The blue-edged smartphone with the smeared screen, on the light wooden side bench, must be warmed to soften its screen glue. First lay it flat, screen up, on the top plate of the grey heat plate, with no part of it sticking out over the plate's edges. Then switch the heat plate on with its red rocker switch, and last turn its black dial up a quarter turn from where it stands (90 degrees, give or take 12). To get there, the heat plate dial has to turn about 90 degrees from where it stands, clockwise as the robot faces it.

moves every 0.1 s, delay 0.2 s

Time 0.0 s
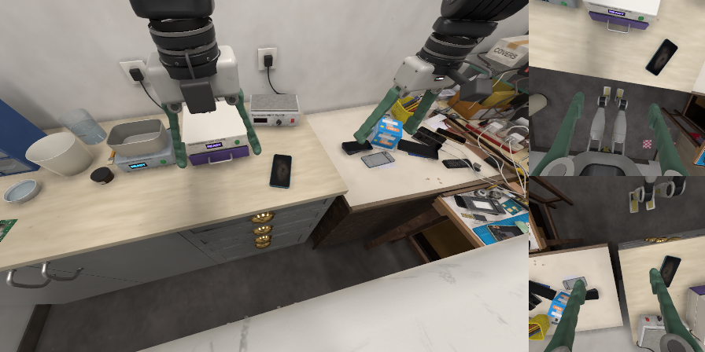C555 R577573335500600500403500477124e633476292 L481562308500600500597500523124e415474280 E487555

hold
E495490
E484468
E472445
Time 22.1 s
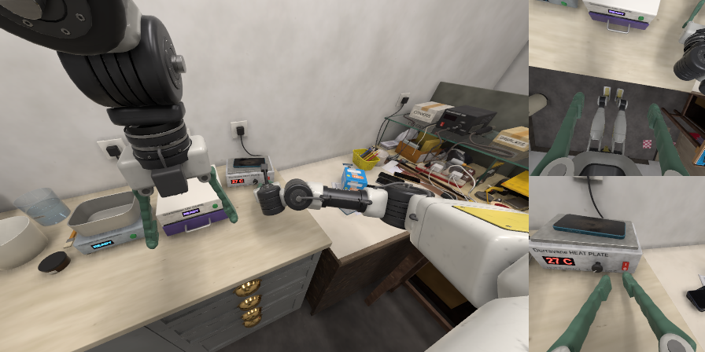C538 R503627398495553585594474521023e592586327 L470567299500600500593500537124e409480262 E478538

R480501496491509487512
R484500497493507490500
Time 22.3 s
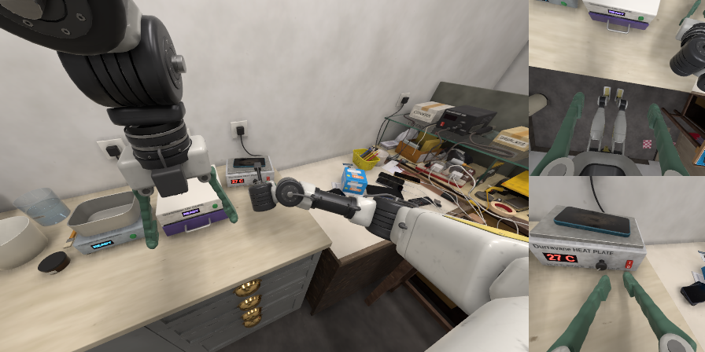C538 R500627397503558582593468519030e583593324 L470567299500600500593500537124e409480262 E478538

R490499498496504494500
R496499499498502497500
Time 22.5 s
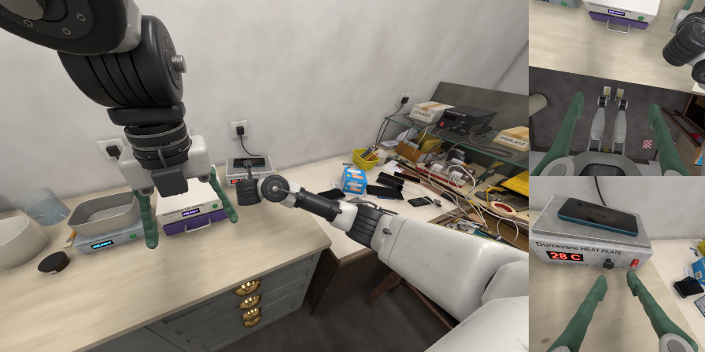C538 R496627397514563577591461516042e570597322 L470567299500600500593500537124e409480262 E478538

R499499499499501499500
R499499500
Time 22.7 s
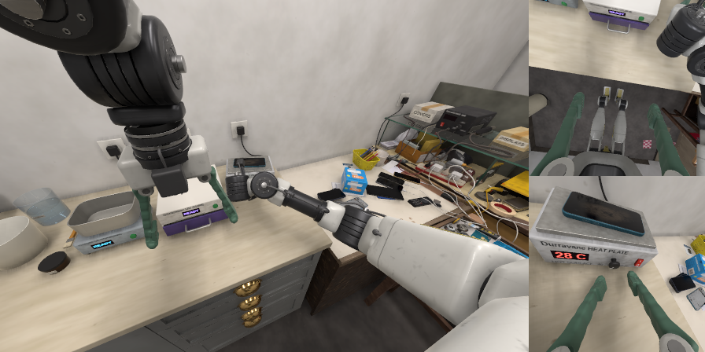C538 R494627396519565574589457515042e564597321 L471567299500600500593500537124e409480262 E478538

hold
hold
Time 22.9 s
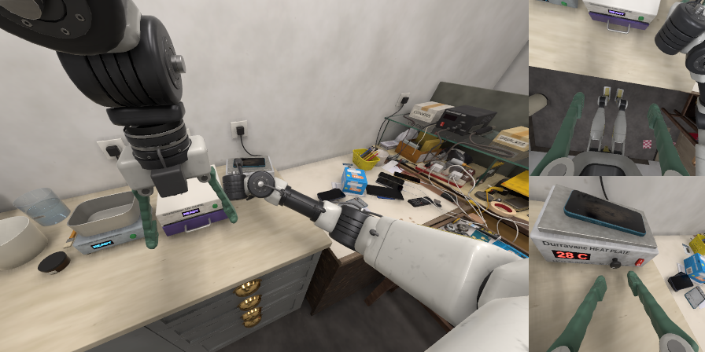C538 R494627396520565573589456514042e562597321 L470567299500600500593500538124e409480262 E478538

hold
R500500502
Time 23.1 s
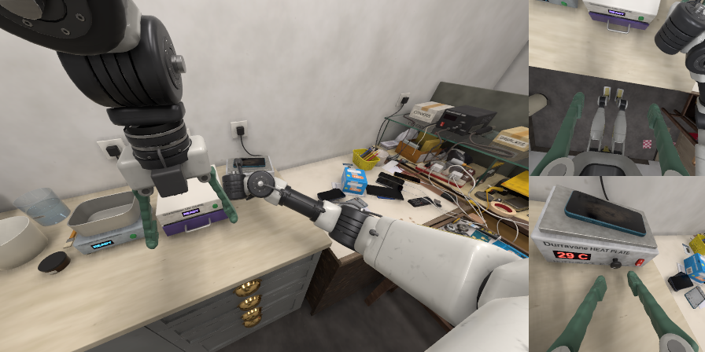C538 R494627396520565573589456514042e562597321 L470567299500600500593500537124e409480262 E478538

R499500505
R498500508
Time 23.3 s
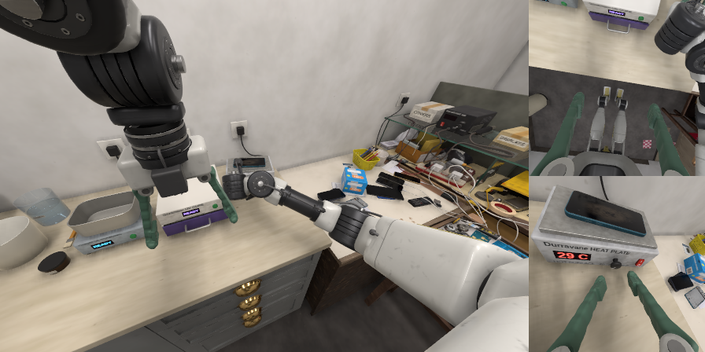C538 R494627396520565573589456514042e562597321 L470567299500600500593500537124e409480262 E478538

R498500511
R498500513
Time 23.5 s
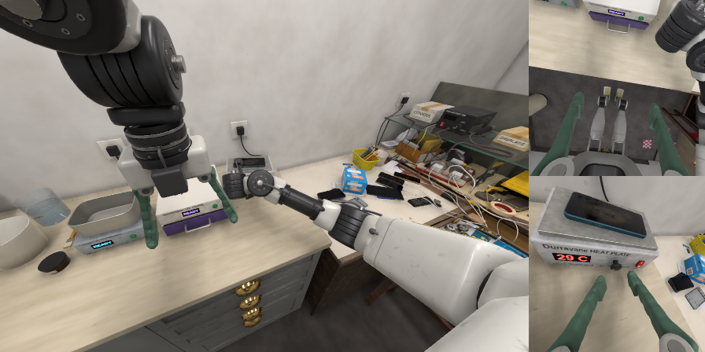C538 R493627397520565573589456514042e561597321 L470567299500600500593500537124e409480262 E478538

R498500512500500500500
R498500509
